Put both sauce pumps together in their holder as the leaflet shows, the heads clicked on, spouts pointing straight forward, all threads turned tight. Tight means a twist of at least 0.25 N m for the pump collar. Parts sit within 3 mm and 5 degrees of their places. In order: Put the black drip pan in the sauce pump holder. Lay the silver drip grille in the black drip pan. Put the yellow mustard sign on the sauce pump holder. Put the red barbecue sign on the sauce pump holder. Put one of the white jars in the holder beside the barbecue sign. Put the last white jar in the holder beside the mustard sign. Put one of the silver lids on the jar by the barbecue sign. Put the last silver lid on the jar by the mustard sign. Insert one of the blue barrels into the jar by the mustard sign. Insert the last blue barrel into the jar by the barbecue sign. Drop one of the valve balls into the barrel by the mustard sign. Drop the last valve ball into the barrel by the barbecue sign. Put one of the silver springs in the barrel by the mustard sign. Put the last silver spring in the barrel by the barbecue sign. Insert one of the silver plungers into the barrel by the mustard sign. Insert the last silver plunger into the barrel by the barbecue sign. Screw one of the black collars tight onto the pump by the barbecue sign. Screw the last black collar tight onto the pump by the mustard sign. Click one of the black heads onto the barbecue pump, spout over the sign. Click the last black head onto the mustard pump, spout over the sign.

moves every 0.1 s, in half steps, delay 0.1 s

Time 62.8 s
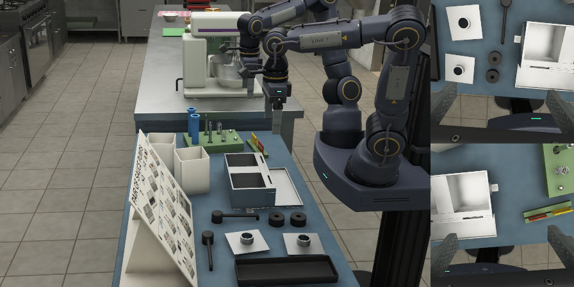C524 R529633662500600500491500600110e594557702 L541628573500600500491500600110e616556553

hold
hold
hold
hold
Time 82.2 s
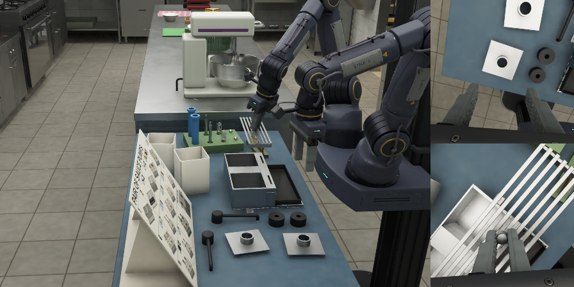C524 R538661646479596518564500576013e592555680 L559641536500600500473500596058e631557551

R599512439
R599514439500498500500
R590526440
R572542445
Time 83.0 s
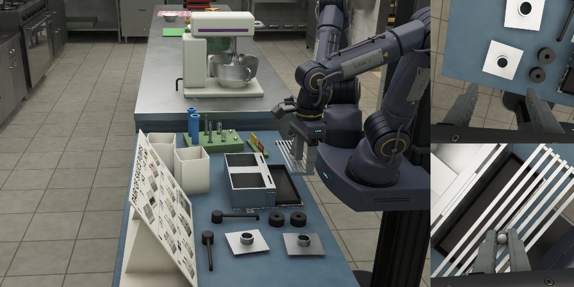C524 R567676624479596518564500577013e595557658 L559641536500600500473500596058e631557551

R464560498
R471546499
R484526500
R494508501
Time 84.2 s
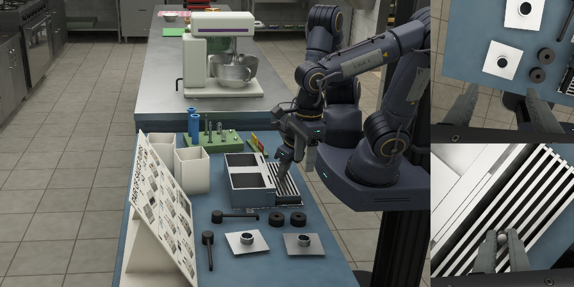C524 R557694623479596518564500577013e586567642 L559641536500600500473500596058e631557551

hold
hold
R504512502
R504524502
R503522501
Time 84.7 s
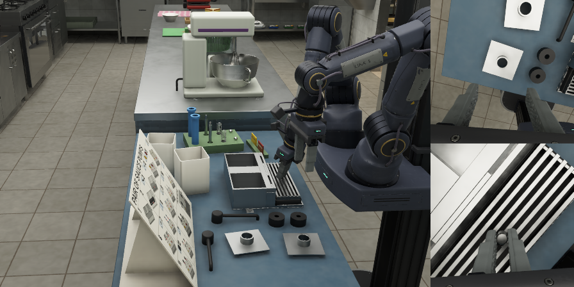C524 R557695623479596517564500577013e585568641 L559641536500600500473500596058e631557551

R501506502
hold
hold
hold
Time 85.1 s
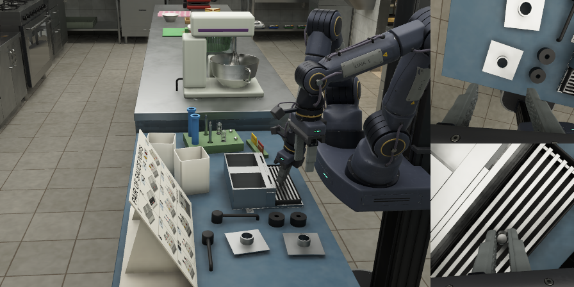C524 R558699623479596518564500577013e585570638 L559641536500600500473500596058e631557551

hold
R501500502500500500513
hold
hold
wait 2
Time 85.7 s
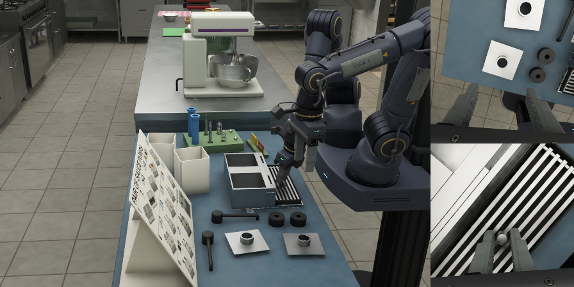C524 R557699623479596518564500577025e585570638 L559641536500600500473500596058e631557551

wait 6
R502498503
hold
hold
hold
R501470502
R501440506
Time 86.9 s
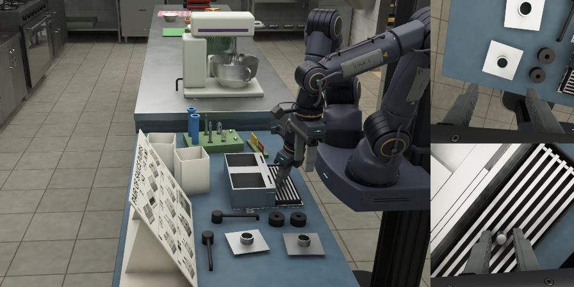C524 R558698623479596518564500577026e585570638 L559641536500600500473500596058e631557551

R499420522497504499500
R495426543498508497500
R487448573497514495500
R482474599494520494500
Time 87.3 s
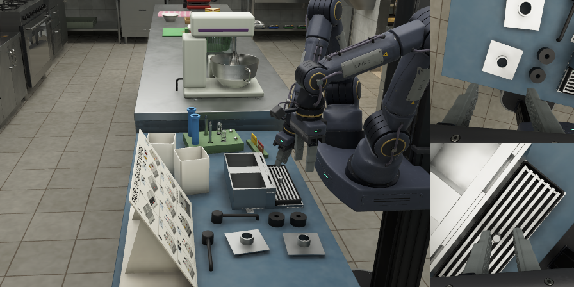C524 R557683628481597517567500575026e587561653 L559641536500600500473500596058e631557551

R481494613493522492500
R481500616493524492500
R479500617491524493500
R478500615492522495500
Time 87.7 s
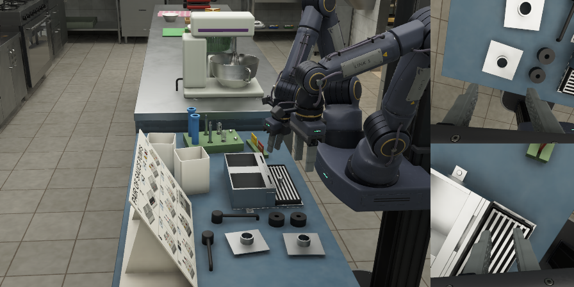C524 R552682651489598514578500563026e586557672 L559641536500600500473500596058e631557551

R479500617492524495500
R479500617492524495500
R480500614492524495500
R479500617492524495500
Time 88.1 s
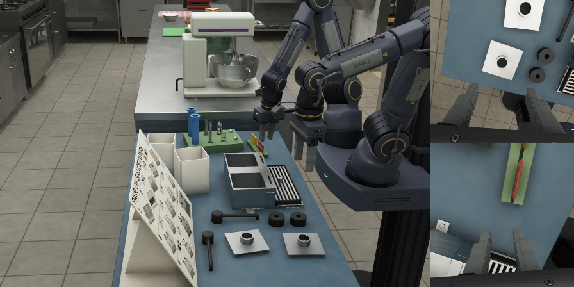C524 R547682675495599509587500549026e587557689 L559641536500600500473500596058e631557551

R478500615491522496500
R478500615491522496500
R478506608491522496500
R480514600493520497500
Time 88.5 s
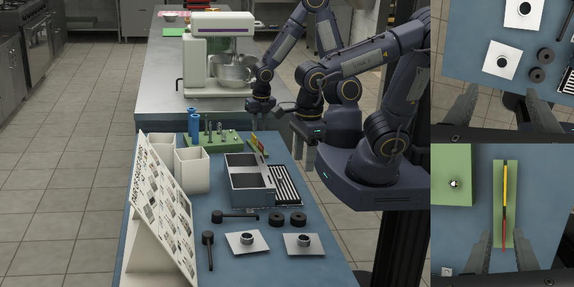C524 R543682699499600503594500534026e588559701 L559641536500600500473500596058e631557551

R489532564495514499500
R495542531
R500530504
R502510499
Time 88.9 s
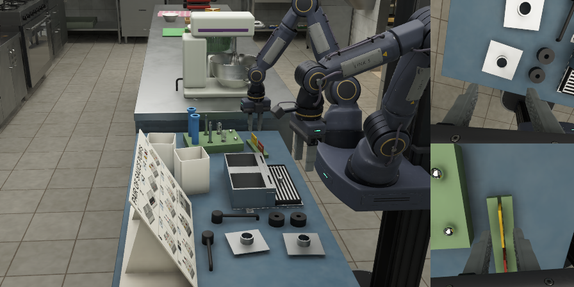C524 R540689710500600499597500526026e582563706 L559641536500600500473500596058e631557551

R502500499
hold
R500502500
R502516499503500501500
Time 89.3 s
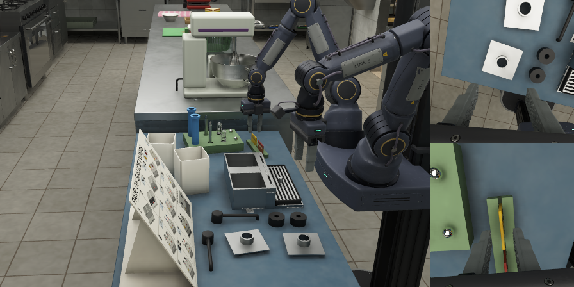C524 R540690710500600499597500526026e580564706 L559641536500600500473500596058e631557551

R501532497
R501540497
R502538499
R503522501
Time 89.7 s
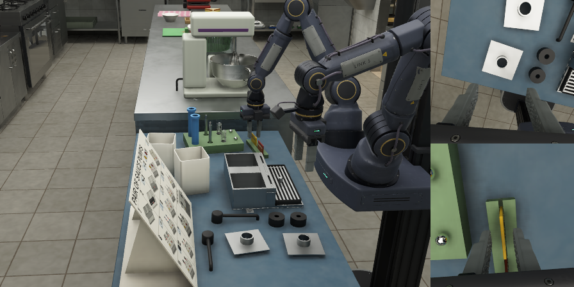C524 R540696710500600501597500526026e575567705 L559641536500600500473500596058e631557551

hold
hold
R502500499500500500474
hold
hold
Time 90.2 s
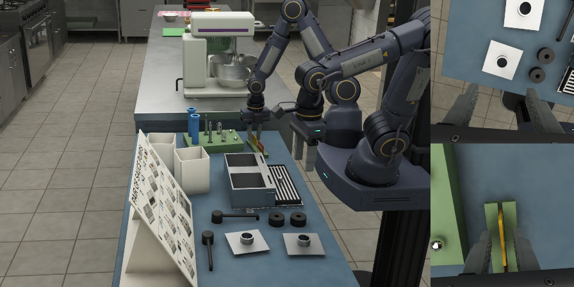C524 R540698710500600501597500526026e572568706 L559641536500600500473500596058e631557551

R501498502
hold
hold
hold
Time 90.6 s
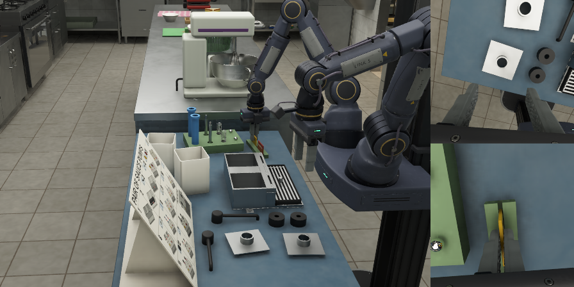C524 R540698710500600501597500526003e572568706 L559641536500600500473500596058e631557551

hold
hold
R502498499
hold
hold
R502500499
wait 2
R502472499e529486506
R501444497e552472506
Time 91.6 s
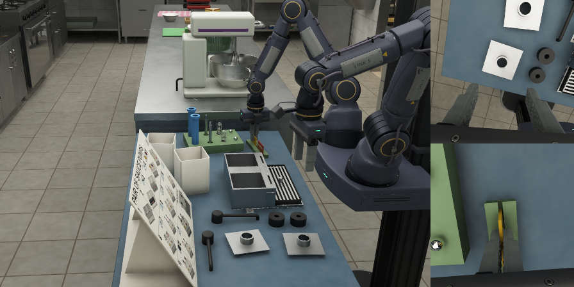C524 R540698710500600501597500526003e572568705 L559641536500600500473500596058e631557551

R503426489e566462498
R504426472500502500500
R505440441500504500500
R506456413500504500500
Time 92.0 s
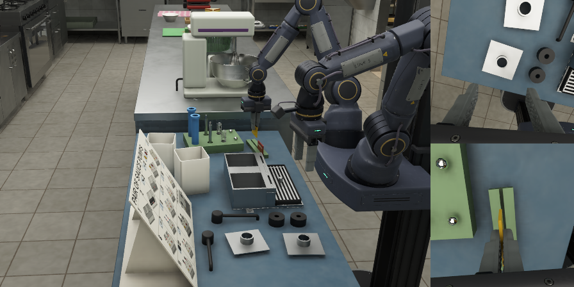C524 R540684706500600501597500525003e584562705 L559641536500600500473500596058e631557551

R508472393500504500500
R509478385500506500500
R508482384498506501500
R508484384497504499500
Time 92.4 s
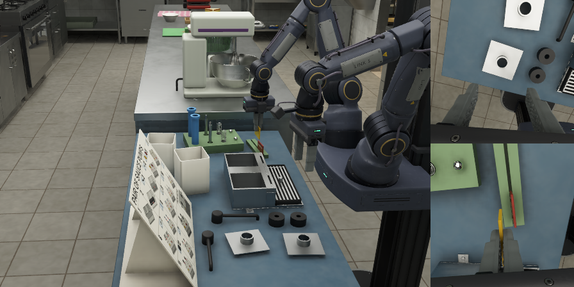C524 R541678684500600502598500522003e588558698 L559641536500600500473500596058e631557551

R508482381497504499500
R508482381500506500500
R509482385500506500500
R509482385498506501500
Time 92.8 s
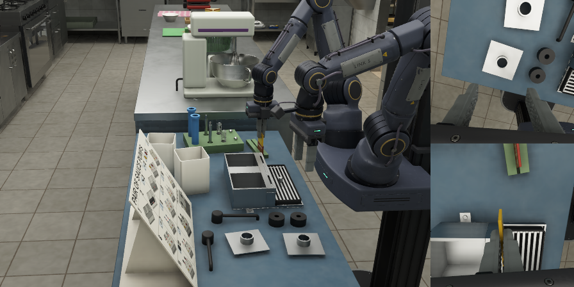C524 R543675659500600501598500518003e586557689 L559641536500600500473500596058e631557551

R506482385498506501500
R508482384
R507482386499504498500
R509482385498506501500
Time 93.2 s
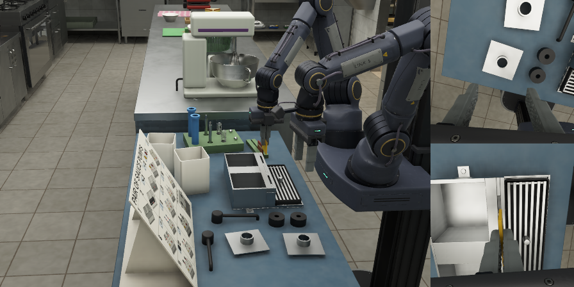C524 R544671635500600501599500515003e584558675 L559641536500600500473500596058e631557551

R508482384498506501500
R509486385498504501500e491518433
R505504399500504500500e483526433
R507526417
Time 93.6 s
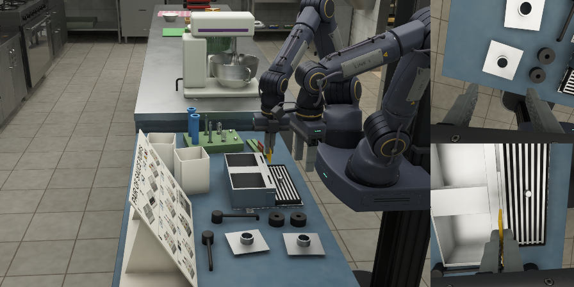C524 R545668611500600501599500511003e583561661 L559641536500600500473500596058e631557551

R505544453497502499500
R501550483
R501534502
hold
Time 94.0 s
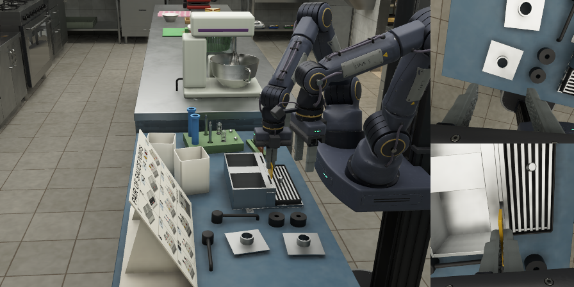C524 R546677602500600501600500509003e579566651 L559641536500600500473500596058e631557551

hold
hold
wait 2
R500498504
hold
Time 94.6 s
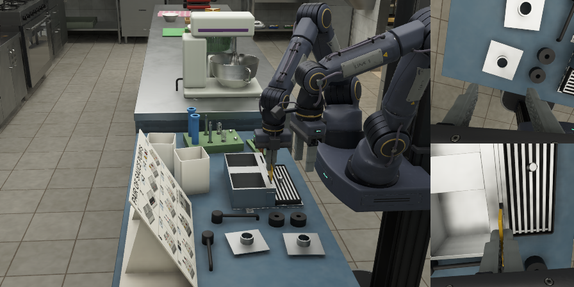C524 R546678602500600500600500509003e579567650 L559641536500600500473500596058e631557551

hold
hold
R503508505501500502500
R504516507
R503520505
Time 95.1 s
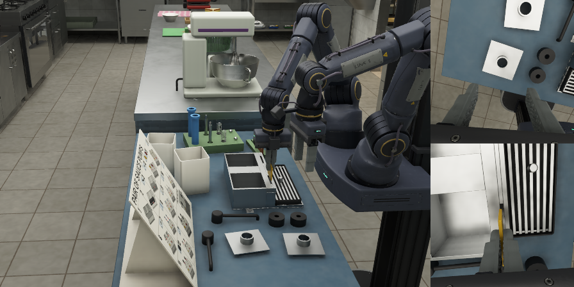C524 R546678602500600501600500509003e579567650 L559641536500600500473500596058e631557551

R502516503
hold
hold
hold
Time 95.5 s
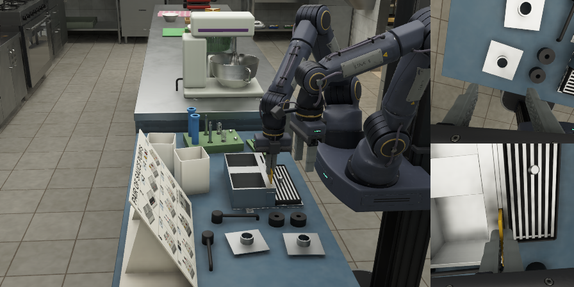C524 R546682603500600501600500509003e578568648 L559641536500600500473500596058e631557551

R503510501
R503520501
R502518503
hold
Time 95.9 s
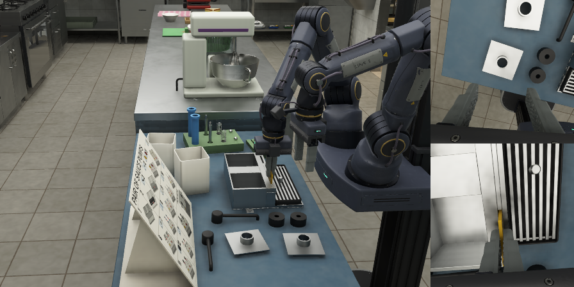C524 R546684603500600501600500509003e577569647 L559641536500600500473500596058e631557551

R501500502498500501500
hold
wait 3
R501500502500500500515
hold
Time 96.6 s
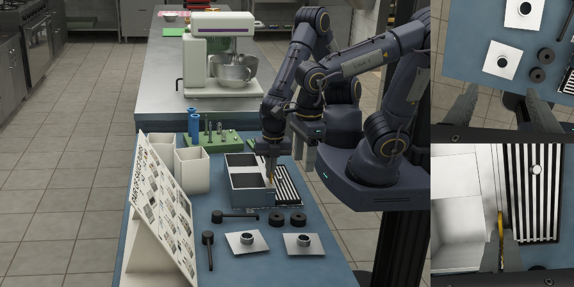C524 R546685603499600501600501509003e577569647 L559641536500600500473500596058e631557551

hold
hold
hold
hold
R502470503
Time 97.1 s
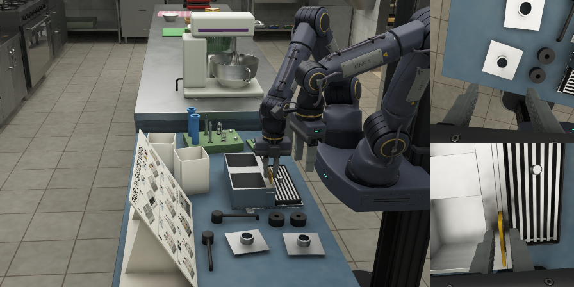C524 R546685603499600501600501509018e577569647 L559641536500600500473500596058e631557551

R502446511
R502448546498498501500
R501474588500496500503
R501492611500494500500
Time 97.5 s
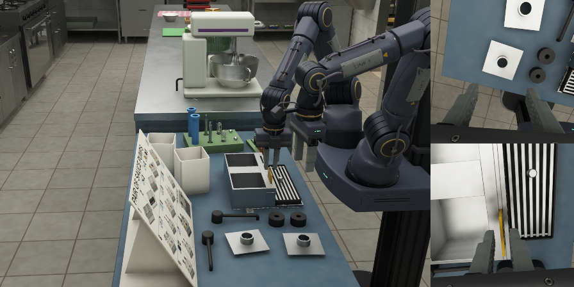C524 R546677606499600500599501510018e580565653 L559641536500600500473500596058e631557551

R501498616500494500504
R501500616500494500500
R501502616502494499503
R501502618502494499500e508488579
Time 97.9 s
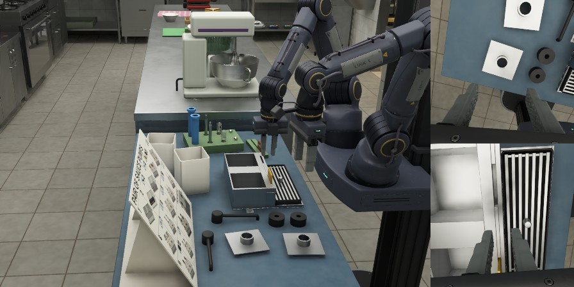C524 R546676629499600500599501514022e582560668 L559641536500600500473500596058e631557551

R501500616500494500500
R501500616500494500500
R501500616502494499503
R500500617502494499500
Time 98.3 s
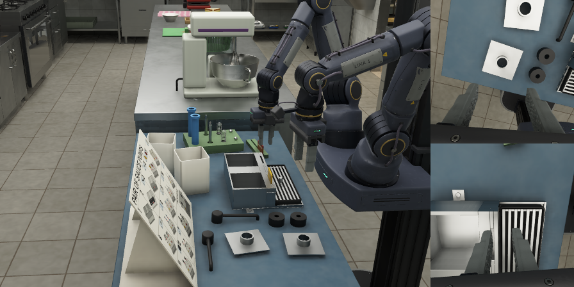C524 R546677653499600500598501519023e585557684 L559641536500600500473500596058e631557551

R500502614500494500500
R502504613500494500500
R503510610502494499500
R500528586503494501500
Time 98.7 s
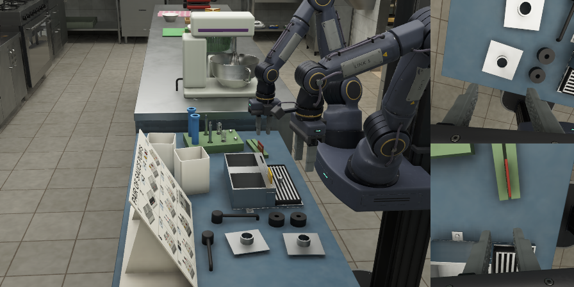C524 R546677677500600499597500523026e590557697 L559641536500600500473500596058e631557551

R499548561
R502556531
R502550511500500500500
R503530501
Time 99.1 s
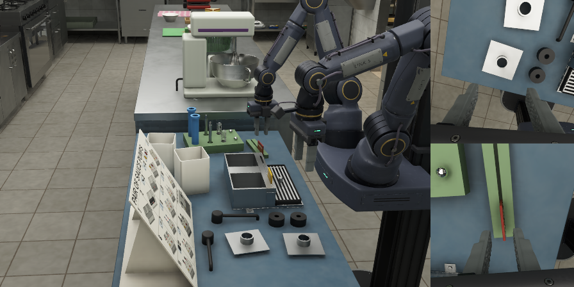C524 R545686691500600500597500526026e585560699 L559641536500600500473500596058e631557551

hold
hold
hold
hold
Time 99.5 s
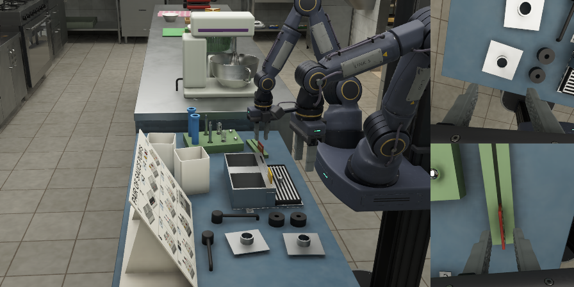C524 R546690691500600500597500526026e581561699 L559641536500600500473500596058e631557551

hold
R500500500
hold
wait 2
R502516499
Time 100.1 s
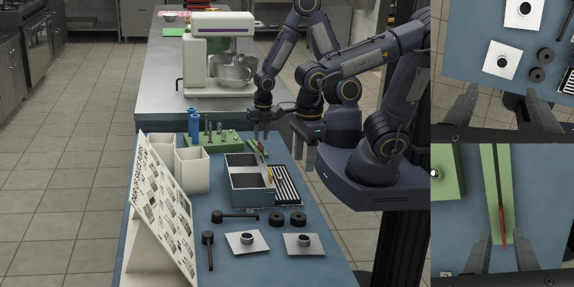C524 R545690691500600500597500526026e581561698 L559641536500600500473500596058e631557551

R502534499500498500500
R502542499
R501538502
R503522501
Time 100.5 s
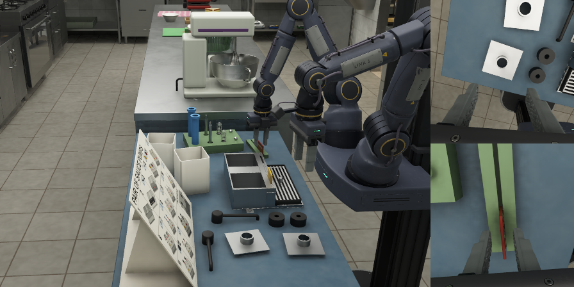C524 R545697690500600500596500527026e574564697 L559641536500600500473500596058e631557551

R503508501
hold
R501498502500500500474
hold
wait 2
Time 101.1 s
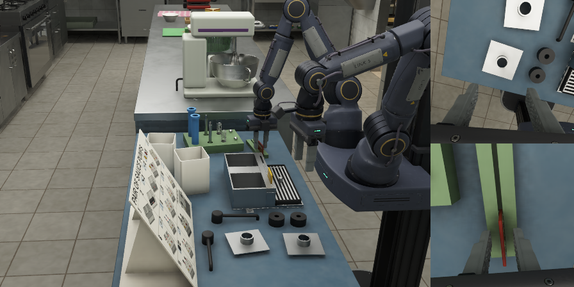C524 R545698691500600500596500526026e571566696 L559641536500600500473500596058e631557551

hold
hold
hold
hold
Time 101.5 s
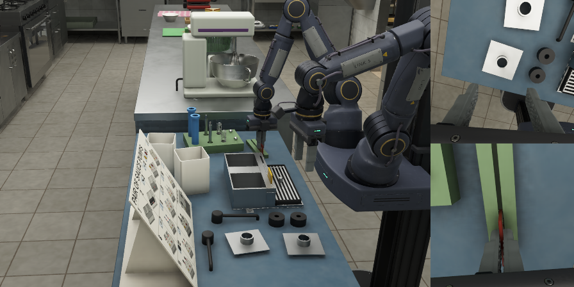C524 R545698691500600500596500526003e571566696 L559641536500600500473500596058e631557551

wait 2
R502474499
R501446497
R501428490
R502428476500502500500
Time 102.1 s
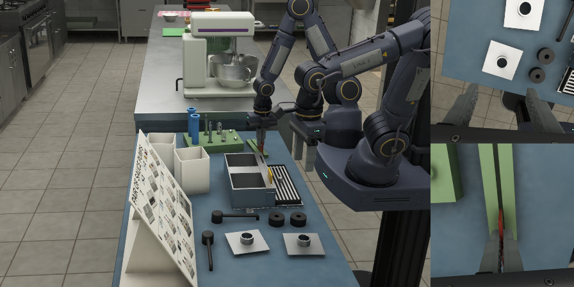C524 R545693690500600500596500526003e577563697 L559641536500600500473500596058e631557551

R498440445500506500500
R497454416500508500500
R494466396500510500500
R496474388500512500500
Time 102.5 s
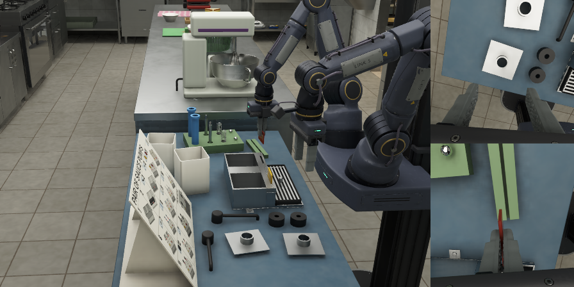C524 R545681680499600500597500523003e587558695 L559641536500600500473500596058e631557551

R496478384499512498500e486500453
R494478385497512499500
R495478389498512501500
R497482397498510501500
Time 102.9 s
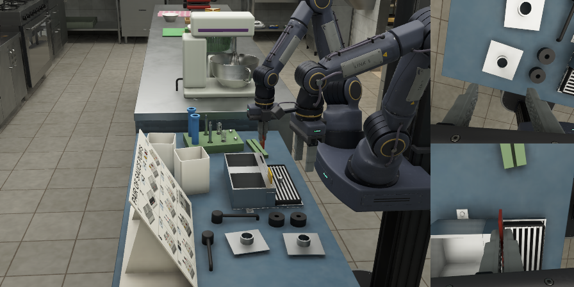C524 R543676656500600501599500515003e585558685 L559641536500600500473500596058e631557551

R498504427500506500500
R500526461
R499524487498502501500
R501510497
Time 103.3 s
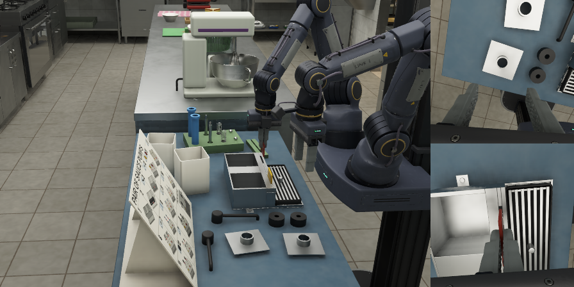C524 R542676640500600501600500510003e582559674 L559641536500600500473500596058e631557551

hold
hold
hold
hold
R502506503
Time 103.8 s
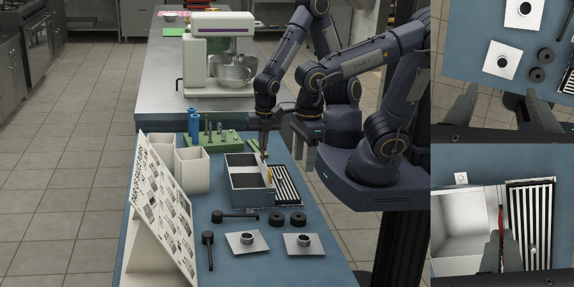C524 R542678640499600500600500509003e581560674 L559641536500600500473500596058e631557551

R500516504
R500518504
R502514503
R504508502
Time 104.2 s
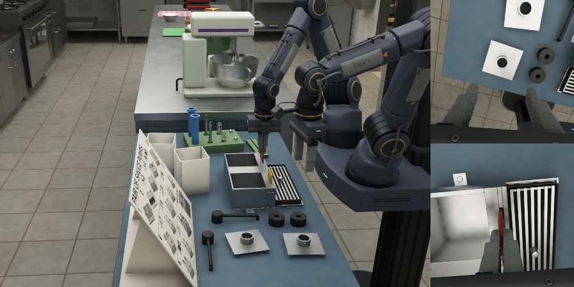C524 R542681640500600500600500509003e579560672 L559641536500600500473500596058e631557551

hold
hold
R504498502
R504492502
R503490501
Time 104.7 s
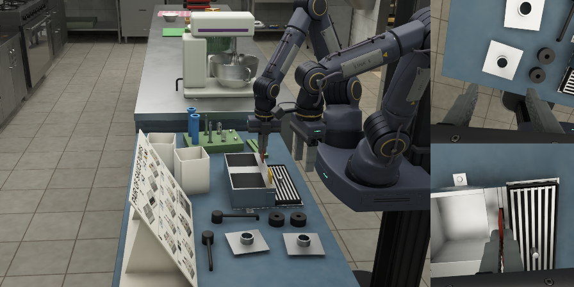C524 R542681640499600500600501509003e579561672 L559641536500600500473500596058e631557551

hold
hold
hold
R501506502500498500500
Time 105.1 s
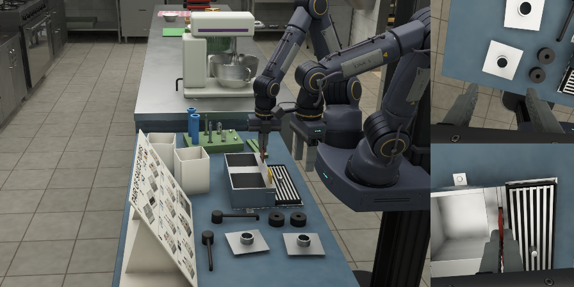C524 R542680640500600500600500509003e580560673 L559641536500600500473500596058e631557551

R501512502
R501510502
hold
hold
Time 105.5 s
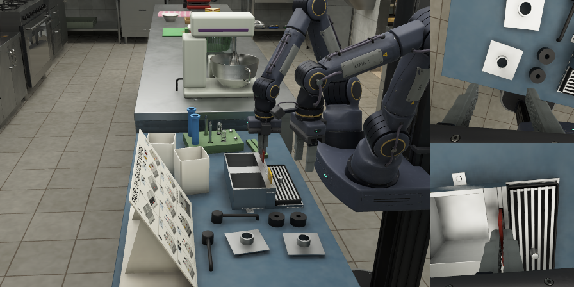C524 R542681640500600500600500510003e579561672 L559641536500600500473500596058e631557551

hold
hold
hold
R502500503
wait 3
R503510501
R503520501
